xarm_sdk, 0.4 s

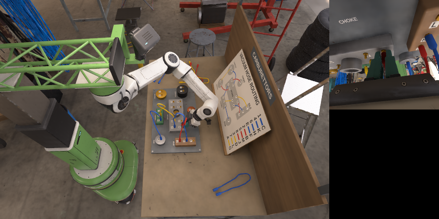R 646 71 74, -60 0 -80, 1 -100 0, 12. Base. Camera 592 -495 1125, -5 55 -84, 100 0 -7
arm.set_servo_cartesian([646.2, 71.1, 73.9, 180.0, 36.7, 0.4])
arm.set_gripper_position(108)
base.move(0.0, 0.0, 0.0)

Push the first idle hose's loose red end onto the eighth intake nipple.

arm.set_servo_cartesian([646.6, 70.4, 59.5, 179.7, 36.0, 0.3])
arm.set_gripper_position(4)
base.move(0.1, 0.0, 0.0)
